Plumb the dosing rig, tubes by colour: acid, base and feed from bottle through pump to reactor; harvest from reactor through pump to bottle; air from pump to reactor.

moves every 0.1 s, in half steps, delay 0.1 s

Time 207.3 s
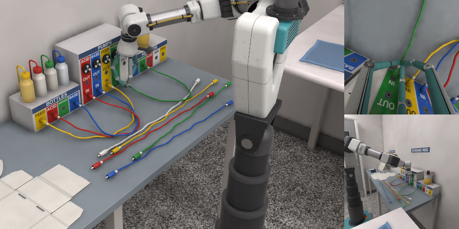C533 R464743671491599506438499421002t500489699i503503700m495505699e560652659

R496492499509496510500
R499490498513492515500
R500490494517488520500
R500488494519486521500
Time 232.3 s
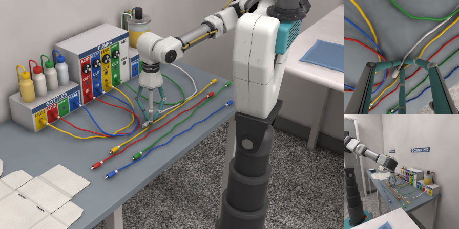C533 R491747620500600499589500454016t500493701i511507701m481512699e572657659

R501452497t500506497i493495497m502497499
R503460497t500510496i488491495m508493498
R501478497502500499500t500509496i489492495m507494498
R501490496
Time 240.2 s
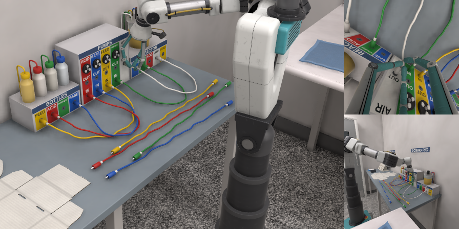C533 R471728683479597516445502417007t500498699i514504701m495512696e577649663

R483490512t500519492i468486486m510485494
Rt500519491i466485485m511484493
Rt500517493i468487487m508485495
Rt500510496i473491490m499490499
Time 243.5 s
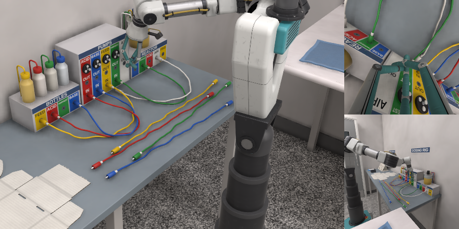C533 R468727682478596517444502417029t500515691i491482689m527499687e575649663

Rt500484507
Rt500490504
Rt500496502i498511502m487496504
Rt500494502i500513503m485497505
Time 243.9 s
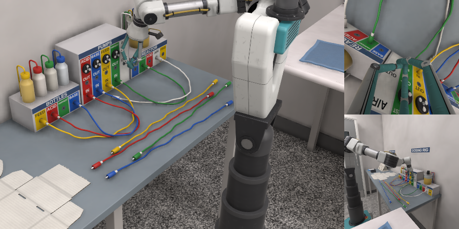C533 R468727682478596517444502417009t500505697i503489696m515503694e575649663

Rt500493503i501514504m484498506
Ri502514504m483498506
Rt500492503
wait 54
R506496494i503512504m483499506
R513496489t500489503i505514504m481501506
R525494479t500483503i509516504m476504506
R533494472t500479503i512518504m472506506
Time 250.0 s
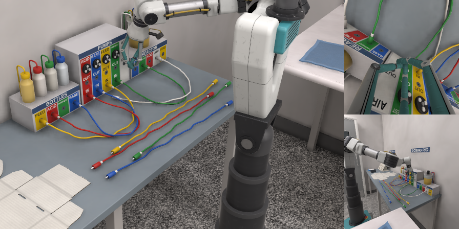C533 R469727681478596517444502417008t500504697i503488696m515503694e577649663

R537496465499494498500i510518503
R537500458498488494500i503508500m488502501
R532508450496476489500
R528516443495466485500
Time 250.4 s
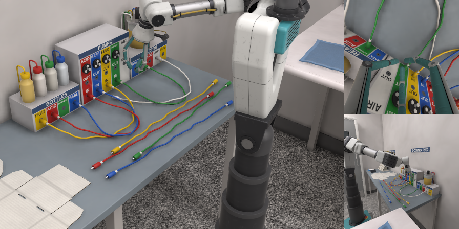C533 R476727674480597515449503414019t500484700i514508699m486508699e582648664

R525524435494460481500
R523526434492456482500
R524526433491456480500
R523526434491454480500
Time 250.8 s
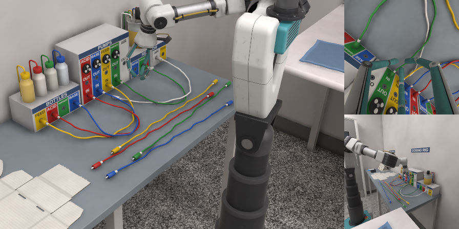C533 R480732664487599507471503404020t500484700i514508699m486508699e580649663

R523526434493456479500
R521526436494458481500
R518520446495464485500
R514514460496474489500
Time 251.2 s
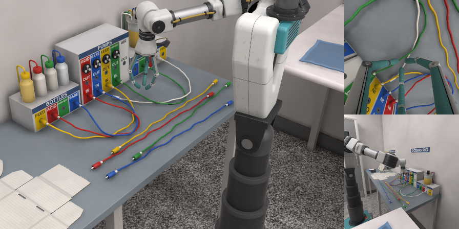C533 R484736654496600502493502400020t500484700i514508699m486508699e577650663

R509508476498484492500
hold
R503498495
hold
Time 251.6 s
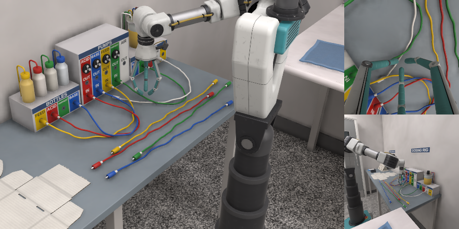C533 R485738650500600500503500400020t500484700i514508699m486508699e575651662

hold
hold
R489506497500504500500
R479516499500508500500
R466532499500512500500
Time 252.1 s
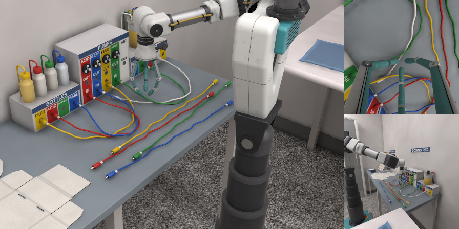C533 R483739650500600500500500400020t500484700i514508699m486508699e574652662

R460540498500514500500
R468544498501512502500
R480542498
R493534498
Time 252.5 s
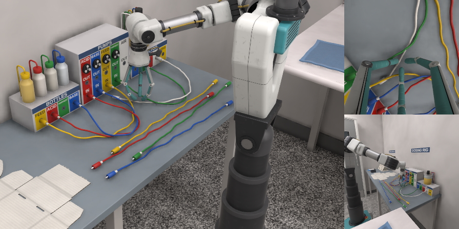C533 R478747650500600500494500400020t500484700i514508699m486508699e568656659

R497524499t500504500i497499500m502499500
R499516498t500506500i496498500m504498500
R501510497500500500500t500506500i496498500
Rt500506500i496497500m504498500
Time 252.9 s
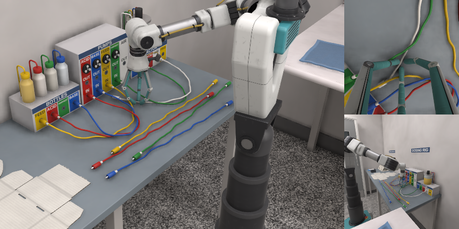C533 R478749651499600500494500400011t500489700i511506699m489506699e568657659

Rt500506500i496498500m504498500
Rt500506500i496498500m504498500
R502506493t500506500i495497500m505497500
Rt500507499
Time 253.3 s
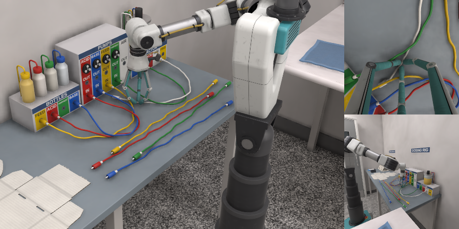C533 R478749651499600500494500400007t500492701i509505700m490506700e568657659

Rt500508499i494496499m506496499
Rt500504499i493496499m503498499
Rt500506498i494497498m506497498
Rt500511496i489493495m512493495
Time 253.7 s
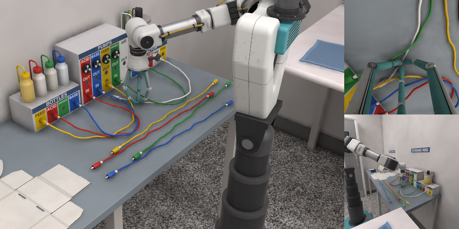C533 R478748651499600500494500400007t500492701i509505701m490506701e568657659

Rt500515494i484491493m517490493
R508508491t500516494i482490492m518489492
R517506486
R529506478499498498500
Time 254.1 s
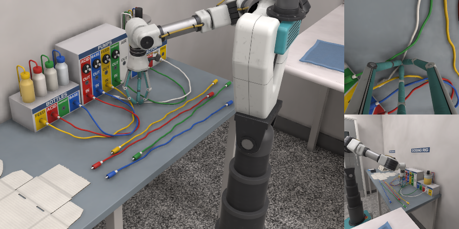C533 R478749650499600500494500400005t500494700i508505700m491505700e568657659

R544506469499496498500e532492508
R554506466499494498500
R562504463500492500500
R563504469499490498500
